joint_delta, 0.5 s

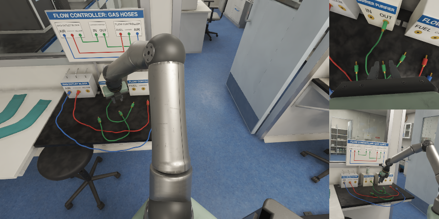R joints 53 38 40 100 -42 35 31, 593 -245 95, 32 -13 -94, -39 -92 0, 28. Torso joints 462. Base. Camera -16 87 675, 45 -54 -71, -77 -64 0

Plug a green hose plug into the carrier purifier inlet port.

R546471521603485434462500 B500500500
